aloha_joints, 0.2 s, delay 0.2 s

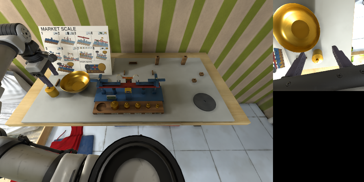R joints -85 96 81 79 85 100 90, 652 420 165, 0 -1 -100, -100 -9 0, 70. Torso joints 652. Base. Head 0 52. Camera 245 0 586, 61 0 -79, 0 -100 0
[-1.491, 1.678, 1.420, 1.380, 1.483, 1.743, 1.576, 0.64, 0.652, 0.000, 0.000, 0.000, -0.002, 0.909]

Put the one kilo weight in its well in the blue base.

[-1.383, 1.636, 1.485, 1.042, 1.557, 1.681, 1.896, 0.64, 0.652, 0.000, 0.000, 0.000, -0.003, 0.909]
